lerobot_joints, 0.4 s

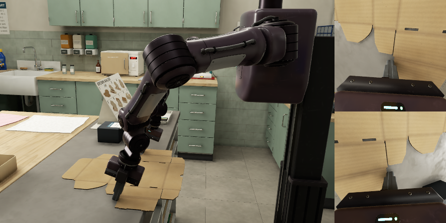R joints 82 39 -122 94 -41 -24 50, 511 -195 14, 32 0 -95, 95 0 32, 0. L joints 84 38 -125 94 -41 -23 53, 510 194 14, 32 1 -95, -95 -1 -32, 0. Torso joints 862. Base. Camera 241 996 517, 13 -96 -26, -99 -14 2
{"right_j1.pos": 82.2, "right_j2.pos": 39.3, "right_j3.pos": -122.3, "right_j4.pos": 94.3, "right_j5.pos": -41.1, "right_j6.pos": -23.7, "right_j7.pos": 50.4, "right_grip.pos": 0, "left_j1.pos": 83.7, "left_j2.pos": 38.1, "left_j3.pos": -124.6, "left_j4.pos": 94.5, "left_j5.pos": -40.7, "left_j6.pos": -23.3, "left_j7.pos": 53.1, "left_grip.pos": 0, "t1.pos": 861.5, "forward.pos": 0.0, "left.pos": 0.0, "turn_left.pos": 0.0}

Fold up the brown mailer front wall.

{"right_j1.pos": 85.8, "right_j2.pos": 42.6, "right_j3.pos": -122.8, "right_j4.pos": 101.1, "right_j5.pos": -41.5, "right_j6.pos": -24.3, "right_j7.pos": 51.4, "right_grip.pos": 14, "left_j1.pos": 87.0, "left_j2.pos": 39.1, "left_j3.pos": -124.2, "left_j4.pos": 96.7, "left_j5.pos": -43.0, "left_j6.pos": -19.1, "left_j7.pos": 54.5, "left_grip.pos": 14, "t1.pos": 861.1, "forward.pos": -0.2, "left.pos": 0.0, "turn_left.pos": 0.0}
